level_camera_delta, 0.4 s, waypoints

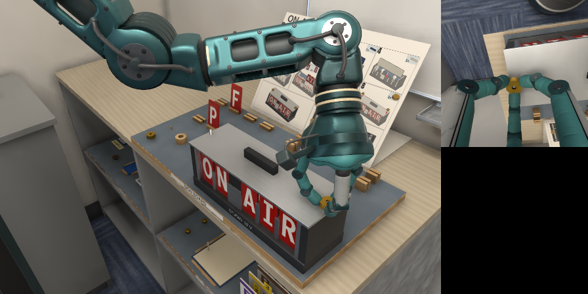R 145 404 422, 0 100 0, -1 0 100, 17, tips 0 -17 151, 14 8 151, -15 9 151. Base. Camera 555, -3 57 82, 100 6 0

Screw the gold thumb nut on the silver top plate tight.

R501499499500594501485t500522488i474484481m525485482 B500500500
